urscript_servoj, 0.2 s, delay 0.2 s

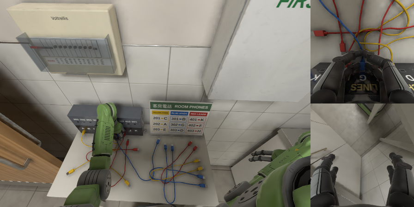R joints 66 -14 59 69 116 153 10, 241 -561 981, 0 0 -100, 77 64 0, 126, tips 18 -74 147, 18 74 147, -18 74 147, -18 -74 147. L joints -2 12 20 72 133 130 35, 534 181 888, -1 0 -100, 18 98 0, 0, tips 19 4 145, 18 -5 146, -18 -11 146, -18 13 146. Torso joints 809. Base. Camera 108 -9 1653, 66 -7 -75, -11 -99 0
servoj([1.1550, -0.2402, 1.0295, 1.2104, 2.0298, 2.6621, 0.1767]) # right
rq_move(0) # right
set_thumb([0.018, -0.074, 0.147]) # right
set_index([0.018, 0.074, 0.147]) # right
set_middle([-0.018, 0.074, 0.147]) # right
set_ring([-0.018, -0.074, 0.147]) # right
servoj([-0.0328, 0.2011, 0.3446, 1.2536, 2.3194, 2.2763, 0.6027]) # left
rq_move(255) # left
set_thumb([0.019, 0.004, 0.145]) # left
set_index([0.018, -0.005, 0.146]) # left
set_middle([-0.018, -0.011, 0.146]) # left
set_ring([-0.018, 0.013, 0.146]) # left
set_torso([0.809])
set_base([0.000, 0.000, 0.0000])

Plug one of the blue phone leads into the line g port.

servoj([1.1515, -0.2354, 1.0258, 1.2079, 2.0295, 2.6608, 0.1809]) # right
servoj([-0.0342, 0.2346, 0.3312, 1.2280, 2.3334, 2.2524, 0.6164]) # left
set_thumb([0.019, -0.023, 0.126]) # left
set_index([0.018, 0.034, 0.115]) # left
set_middle([-0.018, 0.031, 0.115]) # left
set_ring([-0.018, -0.029, 0.116]) # left
set_base([0.000, 0.000, -0.0005])
